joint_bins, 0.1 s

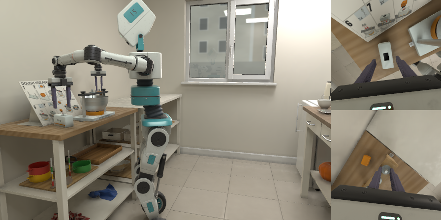R joints 128 77 -124 81 -83 94 87, 422 -550 1022, 0 0 -100, -100 -9 0, 30. L joints 102 33 -104 80 -79 85 1, 539 190 983, 0 0 -100, -71 -70 0, 74. Torso joints 389. Base. Camera 109 1724 1189, -12 -98 -16, -99 12 0

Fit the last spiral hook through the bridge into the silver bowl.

128 128 128 128 128 128 128 0 128 128 128 128 128 128 128 147 128 128 128 128
